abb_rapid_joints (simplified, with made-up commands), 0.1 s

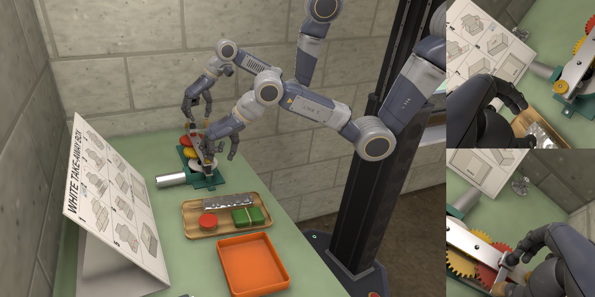R joints 33 13 -12 106 10 -86 -11, 462 -324 160, -6 1 -100, 99 -13 -6, 36, tips 15 21 124, 24 72 125, 6 73 125, -10 40 66, -21 39 60. L joints -34 27 5 85 0 -75 -5, 507 -60 155, 0 0 -100, -84 54 0, 36, tips 15 -21 124, 24 -72 126, 7 -72 125, -10 -40 66, -22 -39 59. Torso joints 689. Base. Camera 820 583 601, -38 -77 -51, -90 44 1
T_ROB_R: MoveAbsJ [33.0,13.1,-12.1,106.0,9.7,-85.9,-10.8], v10, fine, tool0;
T_ROB_R: g_MoveTo 36.2;
T_ROB_R: Set_thumb [15.0,21.2,124.2];
T_ROB_R: Set_index [23.6,72.2,125.5];
T_ROB_R: Set_middle [5.9,72.6,124.9];
T_ROB_R: Set_ring [-9.9,40.4,66.0];
T_ROB_R: Set_little [-21.3,39.0,59.7];
T_ROB_L: MoveAbsJ [-33.9,27.1,5.4,84.8,0.4,-74.7,-4.5], v10, fine, tool0;
T_ROB_L: g_MoveTo 36.0;
T_ROB_L: Set_thumb [15.0,-21.2,124.2];
T_ROB_L: Set_index [23.6,-71.9,125.5];
T_ROB_L: Set_middle [6.8,-72.3,125.2];
T_ROB_L: Set_ring [-9.9,-40.4,65.8];
T_ROB_L: Set_little [-21.6,-38.7,59.2];
Set_torso [689.0];
Set_base [0.0,0.0,0.0];

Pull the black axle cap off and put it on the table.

T_ROB_R: MoveAbsJ [33.4,12.6,-11.8,105.0,10.7,-84.8,-12.4], v40, fine, tool0;
T_ROB_R: Set_thumb [15.2,21.6,124.4];
T_ROB_R: Set_index [23.6,72.1,125.5];
T_ROB_R: Set_middle [6.4,72.5,125.1];
T_ROB_R: Set_ring [-10.0,40.8,66.1];
T_ROB_R: Set_little [-20.6,39.0,59.7];
T_ROB_L: Set_thumb [15.2,-21.6,124.4];
T_ROB_L: Set_index [23.7,-71.2,125.6];
T_ROB_L: Set_middle [6.3,-71.8,125.3];
T_ROB_L: Set_ring [-9.9,-40.7,66.0];
T_ROB_L: Set_little [-21.3,-39.2,58.7];
Set_base [-0.1,0.0,0.0];
